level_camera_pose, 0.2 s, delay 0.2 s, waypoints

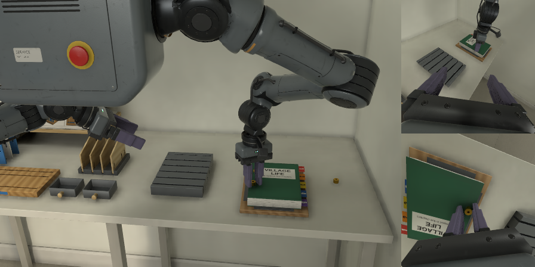R 131 615 1029, 0 100 0, -94 0 -33, 23. L -189 435 981, 78 56 26, 32 0 -95, 94. Base. Camera 673, -2 41 91, 100 4 0
R533654507500600500406500467023 L453609495578556526532500405094 B500500500

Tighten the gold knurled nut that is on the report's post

R533654507500600500431500428023
